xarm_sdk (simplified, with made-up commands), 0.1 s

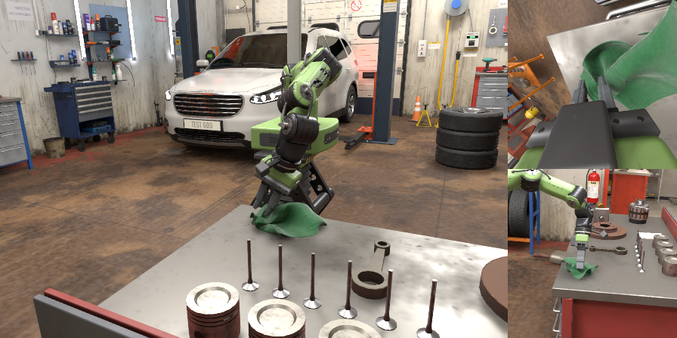R 117 -488 45, -42 0 -91, 91 0 -42, 24. Camera 518 -1287 410, -45 85 -29, 89 46 -3
arm.set_servo_cartesian([117.2, -487.7, 44.9, -154.9, -0.2, 90.2])
arm.set_gripper_position(214)

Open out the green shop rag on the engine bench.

arm.set_servo_cartesian([109.7, -487.2, 54.1, -160.2, 0.1, 90.2])
arm.set_gripper_position(366)
